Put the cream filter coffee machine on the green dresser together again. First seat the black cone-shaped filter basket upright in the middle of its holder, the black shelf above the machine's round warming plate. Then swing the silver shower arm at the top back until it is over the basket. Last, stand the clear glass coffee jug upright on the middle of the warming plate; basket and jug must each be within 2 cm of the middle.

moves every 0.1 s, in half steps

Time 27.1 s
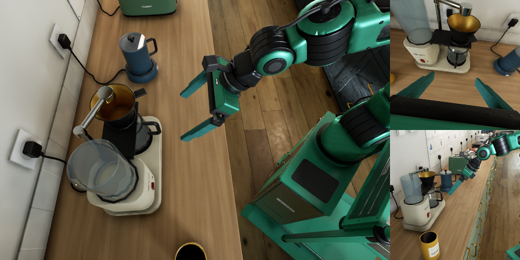C563 R489630328438578497496500600128e633541334

hold
hold
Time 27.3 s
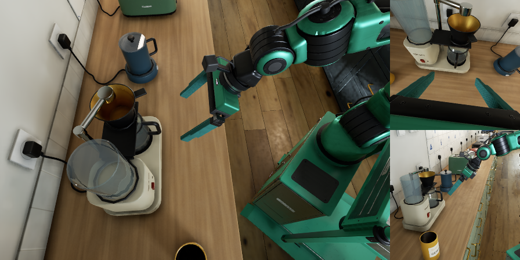C563 R489630328438578497496500600128e633541334

done
